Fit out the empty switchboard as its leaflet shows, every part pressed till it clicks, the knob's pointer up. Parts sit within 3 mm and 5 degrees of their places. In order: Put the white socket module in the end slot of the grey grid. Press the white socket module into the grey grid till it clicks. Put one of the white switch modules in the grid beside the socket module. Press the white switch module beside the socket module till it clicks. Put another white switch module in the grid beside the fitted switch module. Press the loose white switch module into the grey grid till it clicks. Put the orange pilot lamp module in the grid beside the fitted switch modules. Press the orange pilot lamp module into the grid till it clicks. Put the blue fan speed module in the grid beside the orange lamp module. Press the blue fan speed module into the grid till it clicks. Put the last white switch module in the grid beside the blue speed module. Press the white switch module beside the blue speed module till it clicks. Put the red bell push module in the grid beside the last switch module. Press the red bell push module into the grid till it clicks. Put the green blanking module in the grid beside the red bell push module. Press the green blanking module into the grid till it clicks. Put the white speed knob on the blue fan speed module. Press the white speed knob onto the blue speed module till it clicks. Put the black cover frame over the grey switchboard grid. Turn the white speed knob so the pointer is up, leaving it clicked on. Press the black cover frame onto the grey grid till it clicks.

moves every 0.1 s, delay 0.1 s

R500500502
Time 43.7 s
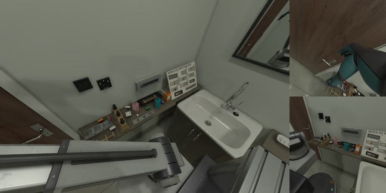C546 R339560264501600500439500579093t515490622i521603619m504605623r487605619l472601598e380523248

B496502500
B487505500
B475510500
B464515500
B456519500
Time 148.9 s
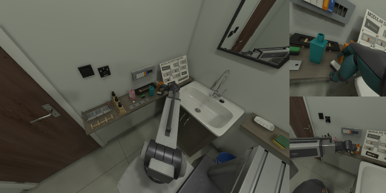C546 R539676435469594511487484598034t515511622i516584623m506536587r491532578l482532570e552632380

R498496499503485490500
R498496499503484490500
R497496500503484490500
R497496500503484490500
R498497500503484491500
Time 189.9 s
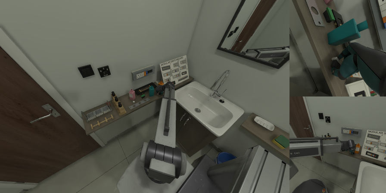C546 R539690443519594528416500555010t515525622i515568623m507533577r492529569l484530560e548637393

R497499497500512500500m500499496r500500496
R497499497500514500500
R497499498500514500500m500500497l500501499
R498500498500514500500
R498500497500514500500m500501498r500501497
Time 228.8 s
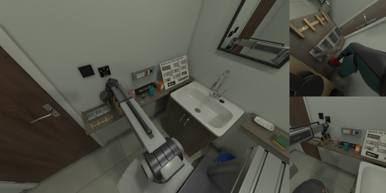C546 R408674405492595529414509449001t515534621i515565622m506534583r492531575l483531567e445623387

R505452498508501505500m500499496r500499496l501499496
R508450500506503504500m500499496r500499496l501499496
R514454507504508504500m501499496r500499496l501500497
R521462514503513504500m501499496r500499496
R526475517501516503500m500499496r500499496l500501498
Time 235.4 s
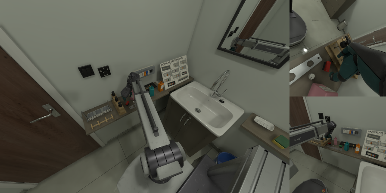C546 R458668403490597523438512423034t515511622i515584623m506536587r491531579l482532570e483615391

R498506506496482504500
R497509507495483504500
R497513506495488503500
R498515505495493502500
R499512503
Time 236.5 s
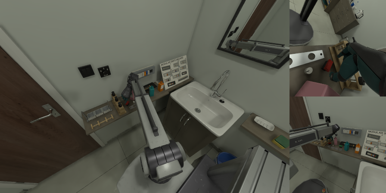C546 R456675406477597509463500407034t515511622i515584623m506536587r491531579l482532570e480624404

R499519501
R499517501
R499515500
R499512500
R500506500
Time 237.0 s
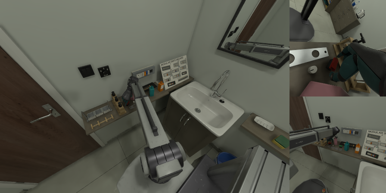C546 R456684406477597509464500407034t515511622i515584623m506536587r491531579l482532570e479632405

hold
hold
hold
R499502501t500504500i499498500
R499503501t500505500i499496500
hold
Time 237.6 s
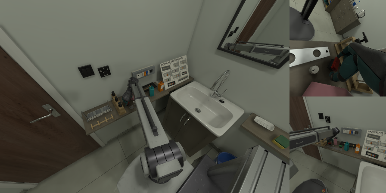C546 R456686406477597509464500407033t515512622i515583623m506536587r491531579l482532570e479633405

Ri500496500
Ri500497500
Rt500501500i500497500
Rt500502500i500496500
R500498500501499500500t500503500i500495500
R502487500504499502500i500494500
R504474499508499504500t500500499i500497500
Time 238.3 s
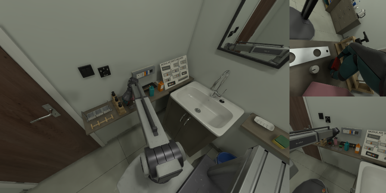C546 R456686406477597509464500407024t515517622i515575623m506536587r491531579l482532570e479633405

R511467497511498507500t501508498i501491499m500499498r500499497l501500499
R518468496514497509500t502516496i502484497m500498496r500499496l501499497
R525473498515498509500t502521495i502480496m500498496l502499496
R527479500516498509500m500498496r500499496l502499496
R528484502516497509500i503480496m500498496r500499496l502500496
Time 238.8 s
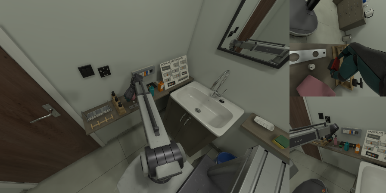C546 R462670405465589528466516407021t515518622i515572623m506535584r491531576l482531567e490620393

R529487503516497508500m500498496r500499496l501500496
R529490505516497507500m501499496r500499496l501499496
R528491507517497506500i502480496m501499496r500499496l501499496
R526491509517497505500m500499496r500499496
R526492510517497504500m500499496r500499496
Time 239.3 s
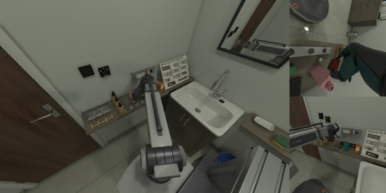C546 R477663408451571550468539414019t515518622i516572623m507532578r491529571l484530561e509615382

R526493512518497503500m500499496r500499496l500501499
R525494513518496503500
R525493514518496502500m500500498r500500496l500501499
R525493516518496500500
R524493517518497499500m500501498
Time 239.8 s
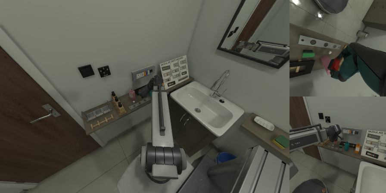C546 R491658415442548566470563428019t515518622i515572623m507531572r492528567l484530557e523615376

R524493519518497499500
R524493521518496498500
R524493523518496497500
R524492525517497496500
R523491527517497496500
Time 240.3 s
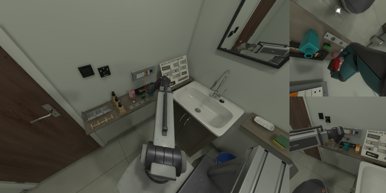C546 R504653425438526574477584451019t515518622i515572623m507532570r492528566l483531557e534616376

R523490530517496495500
R524490534517496494500
R523488539517496494500
R522487543517496494500
R518488546516496493500
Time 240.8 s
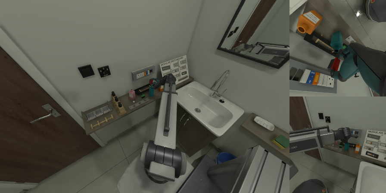C546 R517647442433509574488597477019t515518622i515572623m507532570r492528566l483531557e544615385

R512488548514496494500
R503491542510496495500
R496495532507496496500
R493498519504498498500
R494500510
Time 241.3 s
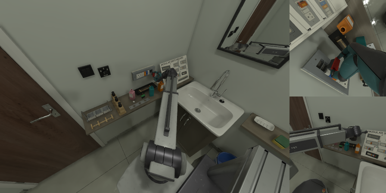C546 R522642463428501569499600499019t515518622i515572623m507532570r492528566l483531557e549614402

R495500506
R496500505
R497500504
R497500502
R498500501
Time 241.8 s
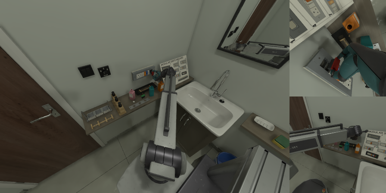C546 R520642467427500569500600500019t515518622i515572623m507532570r492528566l483531557e547614406

hold
R499500501
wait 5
R498500500
hold
hold
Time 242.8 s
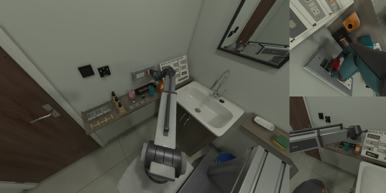C546 R520642467428500569500600500019t515518622i515572623m507532570r492528566l483531557e547614406

hold
R496500503500500501500
R493500505499501502500
R494500505
R496500504
R497500503
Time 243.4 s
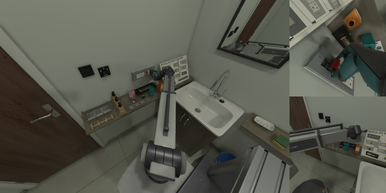C546 R518641469428499570498600499019t515518622i515572623m507532570r492528566l483531557e545615407

R498500502
hold
R499500501
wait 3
R499500502
R498500504
R498500504
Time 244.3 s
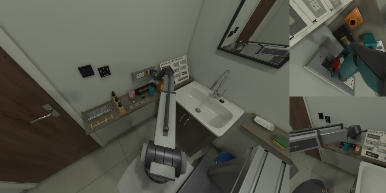C546 R518641469428499570498600499019t515518622i515572623m507532570r492528566l483531557e545615408

R498501502
R498501501
R497500501
R498500502
R498500503
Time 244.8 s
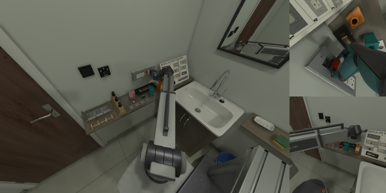C546 R517642470428499570498600499019t515518622i515572623m507532570r492528566l483531557e544615409

hold
R498499503
R498499503
R498500503
hold
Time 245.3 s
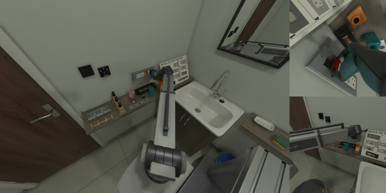C546 R516642472428499570498600499019t515518621i515573623m507532570r492528566l483531557e544615410

hold
R496500505
R494500508t502515497i501484497
R494500507t501505499i500495499r500500499
Rt501500500i501500500r500500501
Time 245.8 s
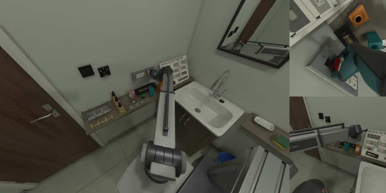C546 R515642473428499570498600499019t514518621i515573623m507532570r492528566l483531557e543615412

Rt501499500i501500500r499500500
Ri501500500r500500499
Rt500498500i500501500r500500499
Rt500496500i500502500
Rt501493500i500507500m500501505r500500503l500500502
Rt501493501i500508500m500502509r500502505l499500505
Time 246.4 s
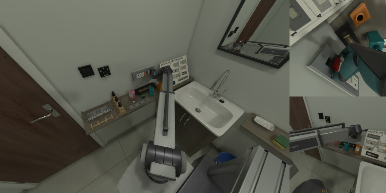C546 R515642474428499570498600499023t514516621i515576623m507532571r492528566l484531557e543615412

Rt502493501i500508500m499502509r500501505l499501510
R499500500i500502500m499503509r500502507l499501507
R503500494m499502507r500501503
R507501487i500498500m500501503r500501503l500501502
R508503486t500503500m500501503r500501503l500501505
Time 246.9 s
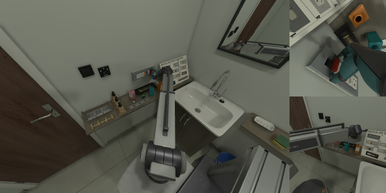C546 R516642472428499570498600499036t516508622i515583623m506535584r492530575l482532566e543615411

R505507491t500504500
R502517496t499504500m500501502l500501502
R499524500l500500501
R497518504l500500501
R494507507
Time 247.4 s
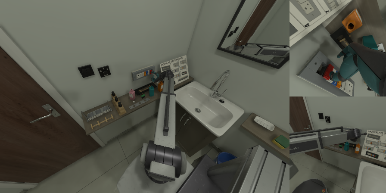C546 R518649469428499570498600499032t515512622i515582623m506536586r492531578l482532570e545620407

R493502510
R491500512
R490501513t503501500
R489501513
Rt505500501
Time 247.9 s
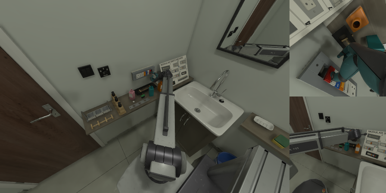C546 R516650473428497570497600500031t511513621i515582623m506536586r492531578l482532570e543622411

Rt507499501
Rt508498501
hold
R492501507t509497502i500501500
R498501497496502498500t510496502
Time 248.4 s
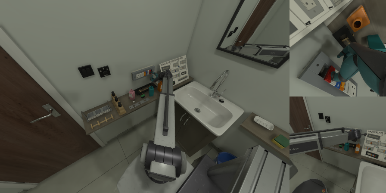C546 R518649473428496570496600502031t511514621i515582623m506536586r492531578l482532570e546623411

R504500486494504499500t510496502
R508496477490506502500t508497501
R508494474486508505500t498500499
R503494477485509507500t495501499
R498495482484508507500t495501499
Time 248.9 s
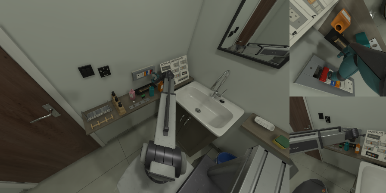C546 R520649463436504577490599487035t519510623i515584623m506536586r492531578l482532570e545619403

R494496486484508507500t497501500
R493497488484508506500
R492498489484508506500
R493498489484508506500
R492499490484508505500
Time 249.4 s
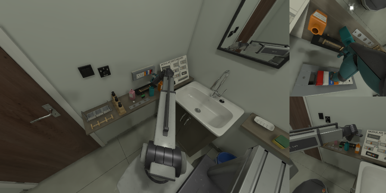C546 R517647456447520582474589462034t515511622i515584623m506536586r492531578l482532570e542613399

R492499491484508504500
R491500492484508504500
R491500492484509503500
R490501492484509503500
R490501492484509502500
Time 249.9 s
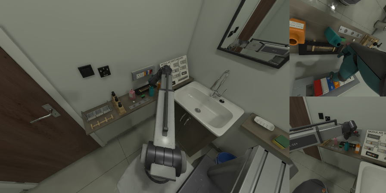C546 R514648451458540581460573444034t515511622i515584623m506536586r492531578l482532570e538608400

R490502492484509502500
R490502492484509501500
R490503492483510500500
R489504493483510500500
R489505493484510500500
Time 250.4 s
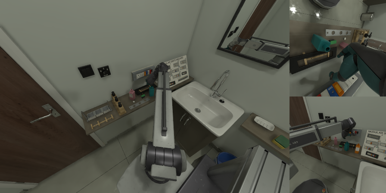C546 R509650446471563572448553433034t515511622i515584623m506536586r492531578l482532570e532605404

R489505493484509499500
R489505492484509498500
R488506492484510498500
R488508492484510497500
R487510492484509496500
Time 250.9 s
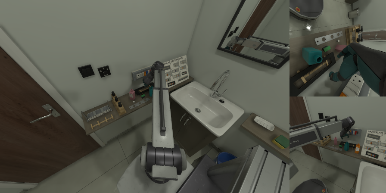C546 R504653440484582555436534431034t515511622i515584623m506536586r492531578l482532570e525604409

R487511492484509496500
R487513492485509496500
R486516492485509495500
R486519491484509494500
R486524492484508494500
